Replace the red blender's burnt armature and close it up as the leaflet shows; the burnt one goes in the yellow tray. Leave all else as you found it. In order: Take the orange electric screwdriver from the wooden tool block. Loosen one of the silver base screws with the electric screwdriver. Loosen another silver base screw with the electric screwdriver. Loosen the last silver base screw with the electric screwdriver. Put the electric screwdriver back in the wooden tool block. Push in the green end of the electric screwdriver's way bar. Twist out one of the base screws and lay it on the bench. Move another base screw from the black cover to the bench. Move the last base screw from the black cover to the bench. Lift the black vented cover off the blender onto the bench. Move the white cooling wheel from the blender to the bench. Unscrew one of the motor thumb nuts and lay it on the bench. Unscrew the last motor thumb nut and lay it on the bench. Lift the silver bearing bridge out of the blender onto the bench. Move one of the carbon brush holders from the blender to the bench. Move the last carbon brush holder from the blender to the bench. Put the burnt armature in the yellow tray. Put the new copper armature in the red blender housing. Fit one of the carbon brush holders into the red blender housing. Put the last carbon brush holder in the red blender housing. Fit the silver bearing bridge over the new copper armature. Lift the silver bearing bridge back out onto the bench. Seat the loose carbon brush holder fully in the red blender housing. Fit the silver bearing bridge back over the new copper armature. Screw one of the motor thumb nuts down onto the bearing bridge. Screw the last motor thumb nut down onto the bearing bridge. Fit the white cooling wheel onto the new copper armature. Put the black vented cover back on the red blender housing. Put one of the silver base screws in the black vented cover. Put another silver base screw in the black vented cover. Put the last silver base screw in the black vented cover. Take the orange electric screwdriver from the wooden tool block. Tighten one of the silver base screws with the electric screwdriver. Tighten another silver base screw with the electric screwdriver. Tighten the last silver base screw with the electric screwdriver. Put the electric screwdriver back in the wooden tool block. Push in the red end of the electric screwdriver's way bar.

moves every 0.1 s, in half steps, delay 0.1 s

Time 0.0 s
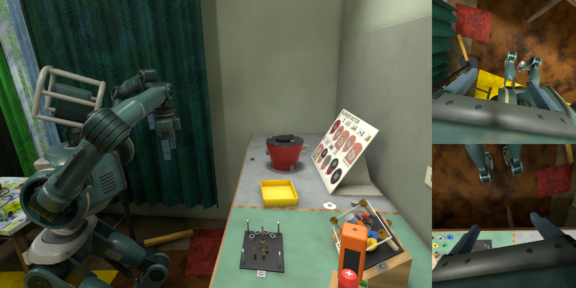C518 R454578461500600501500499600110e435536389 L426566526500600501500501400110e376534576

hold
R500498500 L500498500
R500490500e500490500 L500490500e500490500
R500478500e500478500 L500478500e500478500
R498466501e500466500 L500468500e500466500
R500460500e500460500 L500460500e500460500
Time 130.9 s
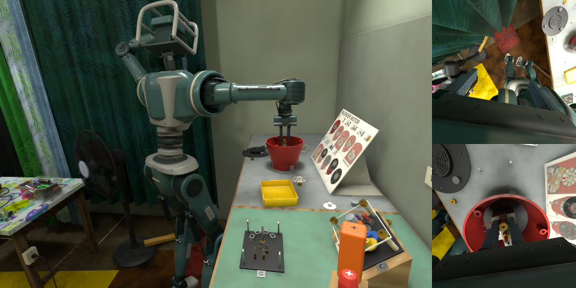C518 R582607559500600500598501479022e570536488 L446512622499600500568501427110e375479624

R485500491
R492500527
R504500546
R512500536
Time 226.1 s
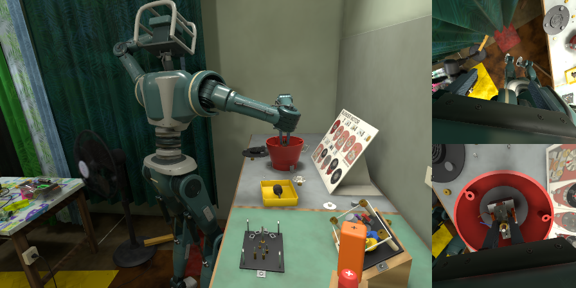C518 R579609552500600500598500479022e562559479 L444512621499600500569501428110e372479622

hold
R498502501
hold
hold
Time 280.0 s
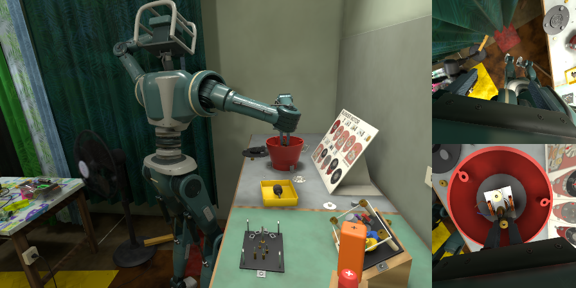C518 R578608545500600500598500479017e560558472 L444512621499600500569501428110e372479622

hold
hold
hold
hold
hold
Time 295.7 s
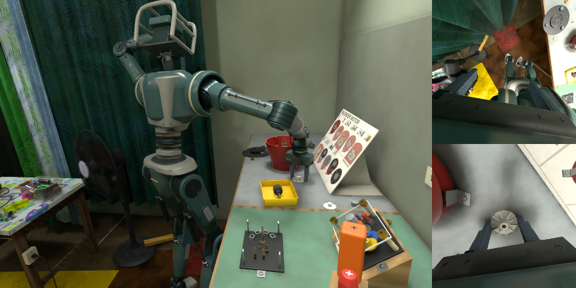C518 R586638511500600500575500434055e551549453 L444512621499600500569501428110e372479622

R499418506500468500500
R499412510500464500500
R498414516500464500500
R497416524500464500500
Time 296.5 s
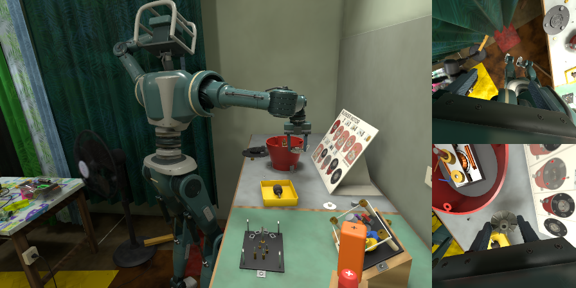C518 R584604518501600500597499476055e552540451 L444512621499600500569501428110e372479622

R489464577500464500500
R487480583500464500500
R489490584500464500500
R486500588500464500500
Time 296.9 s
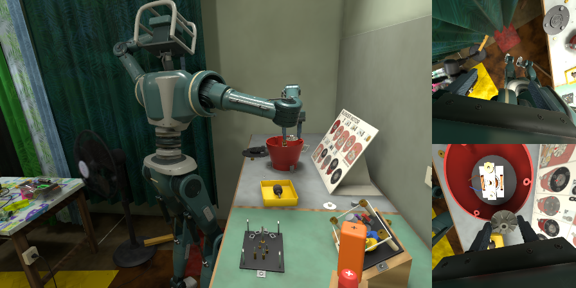C518 R582596534500600500600500503055e558551464 L444512621499600500569501428110e372479622

R487506583502466499500
R490520562502472499500
R494530535500480500500
R497524514500490500500
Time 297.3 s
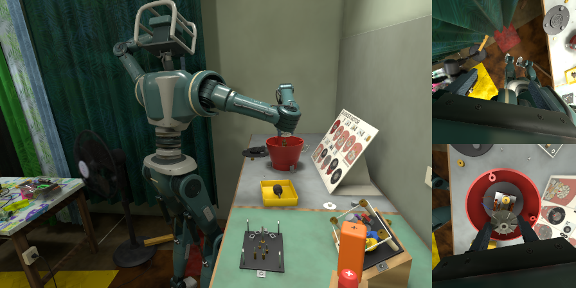C518 R580597550500600500596500527055e562559479 L444512621499600500569501428110e372479622

hold
hold
R500500500
hold
R500504500
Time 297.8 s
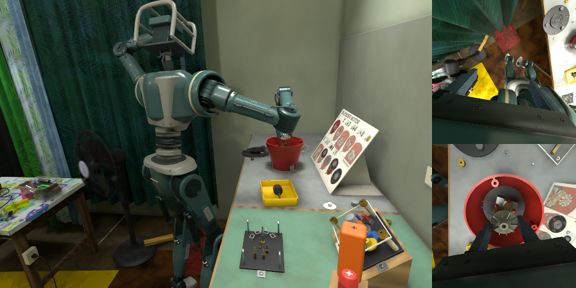C518 R579600552500600500595500531055e562560481 L444512621499600500569501428110e372479622

R500508500
R500512500
R500512500
R500512500
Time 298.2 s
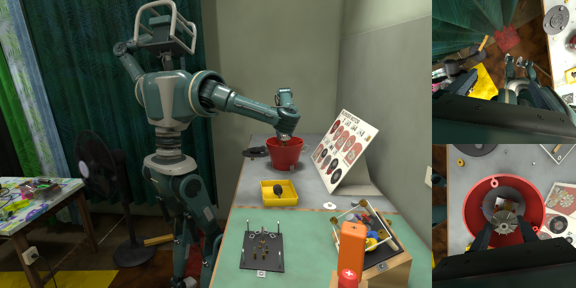C518 R579602552500600500595500531055e562561481 L444512621499600500569501428110e372479622

R500510500
R500510500
R500510500
R500512500
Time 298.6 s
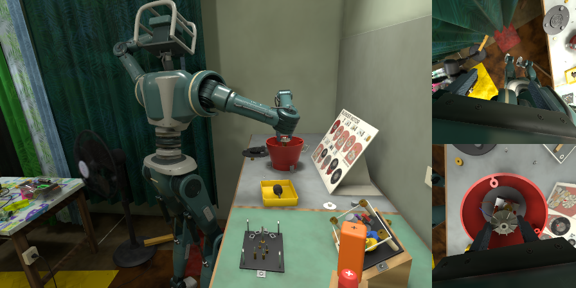C518 R579604552500600500595500531055e562561480 L444512621499600500569501428110e372479622

R500512500
R500512500
R500500500
hold
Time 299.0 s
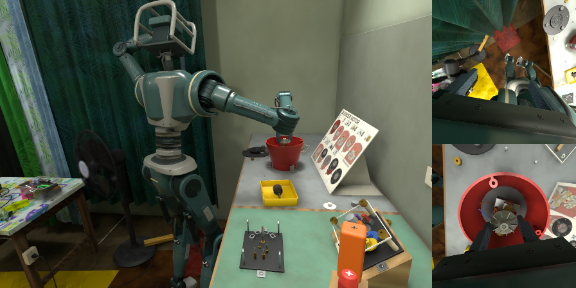C518 R579606552500600500595500531055e561562480 L443512621500600500569501428110e372479622

hold
hold
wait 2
R500500500500500500511
hold
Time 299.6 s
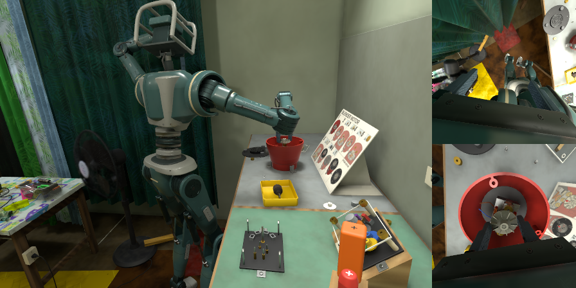C518 R579606552500600500595500531055e561562480 L444512621499600500569501428110e372479622

hold
hold
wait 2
R496474508
R490454521
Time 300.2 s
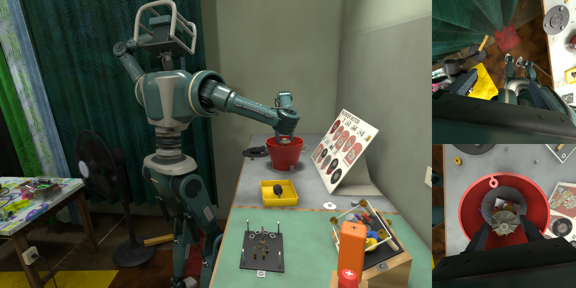C518 R579606552500600500595500531066e561562480 L444512621499600500569501428110e372479622

R476464551e516490549
R462492580500500500510e514500575
R456514594e507512587
R453524596500500500520e502508587
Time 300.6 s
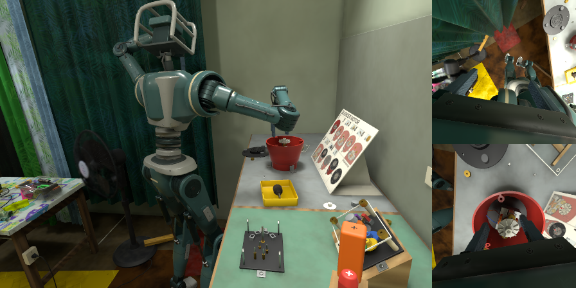C518 R575600562500600500595500531067e564561490 L444512621499600500569501428110e373479622

R456530594e497508586
R456532594501502502512e491512588
R457538591e481520584
R457540591
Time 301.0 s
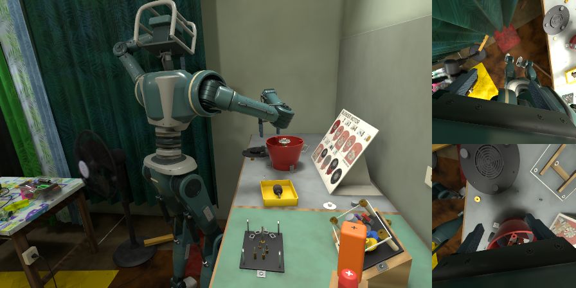C518 R565605582500600500595500530095e563563508 L444512621499600500569501428110e372479622

R457544588
R460550584
R463562578
R470568568
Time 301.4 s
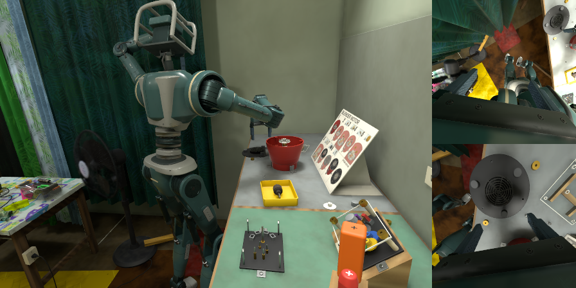C518 R557615600499600499595501530097e557567526 L444512621499600500569501428110e372479622

R478568546
R488558525
R496534508
R499512503
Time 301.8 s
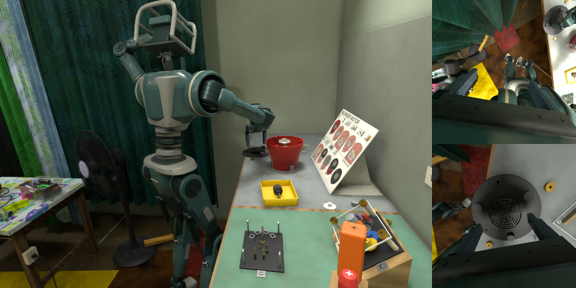C518 R552628611500600500595501530097e550570536 L444512621499600500569501428110e372479622

hold
R500500500
R502502499
R504520499
R506536498
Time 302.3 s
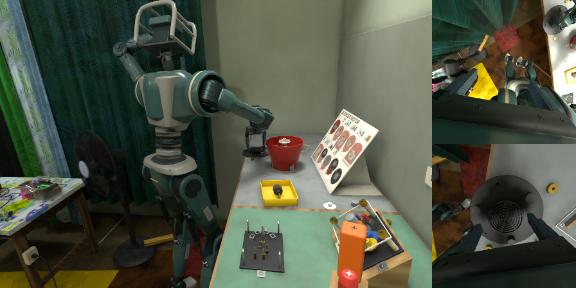C518 R552630611500600500595500530097e550571536 L444512621499600500569501428110e372479622

R504538499
R503528501
R500516500
hold
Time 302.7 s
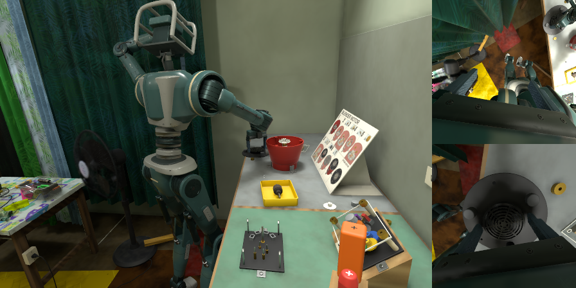C518 R553637611500600500595500530097e548573537 L444512621499600500569501428110e372479622

hold
R500500500500500500482
hold
hold
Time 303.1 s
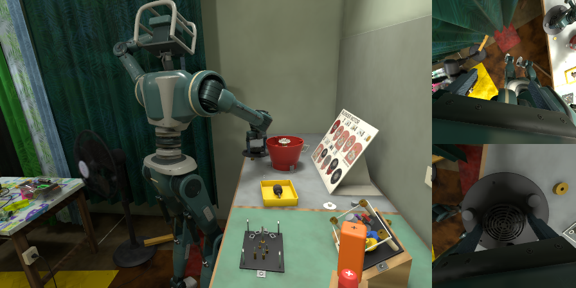C518 R553638611500600500595500530092e548573537 L444512621499600500569501428110e372479622

hold
hold
hold
R502474499
R502444496
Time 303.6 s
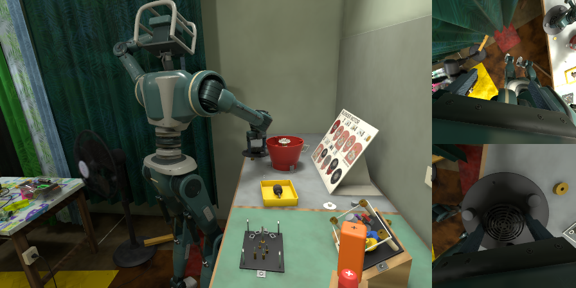C518 R553637611500600500595500530085e548573537 L444512621499600500569501428110e372479622

R504414492
R508400483e527472482
R515394468
R521400455
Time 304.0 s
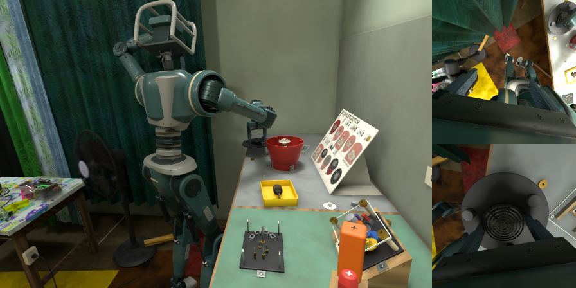C518 R554616607500600500595500530085e554567532 L444512621499600500569501428110e372479622

R528412441
R534422427e542464436
R538438415e542460422
R540454409e538456413
